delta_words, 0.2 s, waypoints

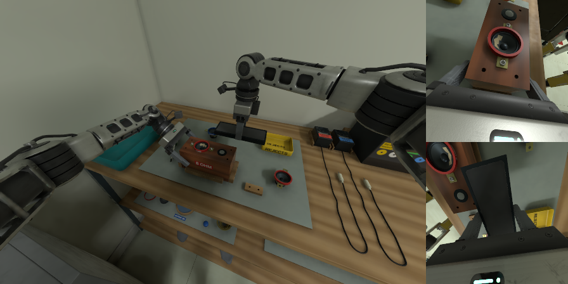R 101 299 420, 0 100 -1, 35 1 94, 67. L -78 391 401, 72 64 -27, -35 0 -94, 110. Base. Head 0 40. Camera 1295, 0 64 77, 100 0 0

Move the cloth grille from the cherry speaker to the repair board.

R right 35 down 36 away 13 tipaway 0 close 10 L left 8 up 7 away 4 B500500500
